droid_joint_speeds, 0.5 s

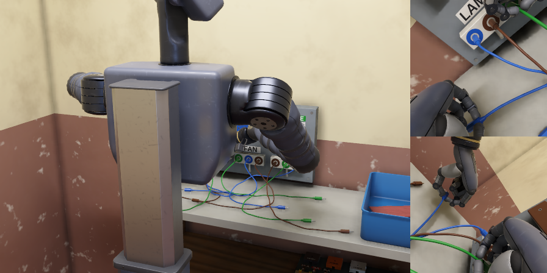R joints 48 12 -55 69 82 -45 -63, 606 78 89, 28 31 -91, 6 94 34, 0, tips 18 37 107, 19 55 108, 7 43 74, -10 40 66, -22 39 60. L joints 85 47 -124 110 24 -56 96, 523 230 40, 3 9 -100, -100 -1 -3, 0, tips 18 -37 105, 19 -56 107, 6 -45 63, -10 -43 56, -22 -42 51. Torso joints 760. Base. Camera -971 -456 673, 90 34 -28, 35 -94 -2

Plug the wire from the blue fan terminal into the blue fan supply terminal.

[0.05, -0.05, 0.05, -0.17, 0.09, -0.05, -0.15, 1.00, 0.005, 0.041, -0.029, 0.009, -0.037, -0.030, 0.000, 0.000, -0.006, 0.000, 0.000, -0.005, 0.002, 0.000, -0.006, 0.02, 0.00, 0.01, 0.01, 0.04, -0.01, -0.03, 1.00, 0.000, 0.000, 0.000, 0.000, 0.000, 0.000, 0.000, 0.000, 0.000, 0.000, 0.000, 0.000, 0.000, 0.000, 0.000, 0.000, -0.001, 0.000, 0.002]
